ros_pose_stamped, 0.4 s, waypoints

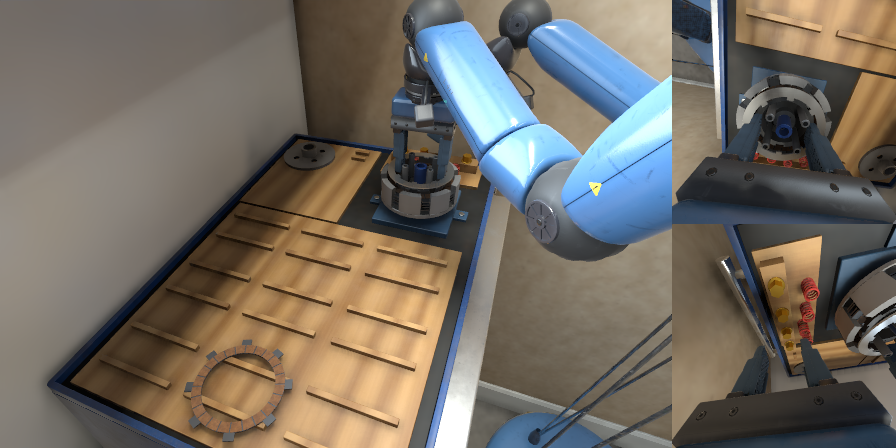R 518 -200 87, 48 13 -87, -25 97 0, 46. L 480 -55 91, 0 0 -100, 97 25 0, 60. Base. Camera 208 501 476, 49 -59 -64, -80 -60 -6
right_pose: {position: {x: 0.5179, y: -0.2002, z: 0.0870}, orientation: {x: -0.121, y: 0.958, z: 0.035, w: 0.257}}
right_gripper: {position: 0.0457}
left_pose: {position: {x: 0.4799, y: -0.0549, z: 0.0911}, orientation: {x: 0.612, y: 0.791, z: 0.000, w: 0.003}}
left_gripper: {position: 0.0599}
base: {forward: 0.0000, left: 0.0000, turn_left: 0.000}

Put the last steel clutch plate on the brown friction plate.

right_pose: {position: {x: 0.5176, y: -0.2002, z: 0.0872}, orientation: {x: -0.121, y: 0.958, z: 0.035, w: 0.257}}
left_pose: {position: {x: 0.4799, y: -0.0538, z: 0.0872}, orientation: {x: 0.614, y: 0.789, z: 0.001, w: 0.001}}
left_gripper: {position: 0.0636}
base: {forward: 0.0000, left: 0.0001, turn_left: 0.000}
